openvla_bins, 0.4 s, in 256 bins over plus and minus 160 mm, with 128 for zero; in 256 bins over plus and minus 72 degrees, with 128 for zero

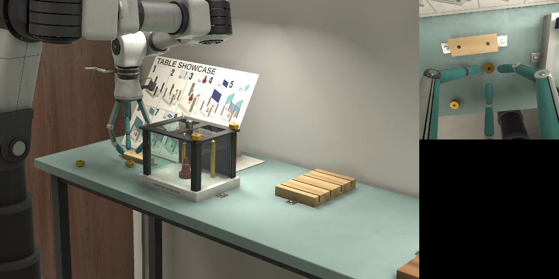R -225 26 1963, -2 96 28, 20 28 -94, 36, tips 0 -24 199, 21 12 199, -21 12 199. Base. Camera 637, 1 -96 -28

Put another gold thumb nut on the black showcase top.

128 132 129 128 128 128 52 128 128 128 128 128 128 128 128 128 128 128 128
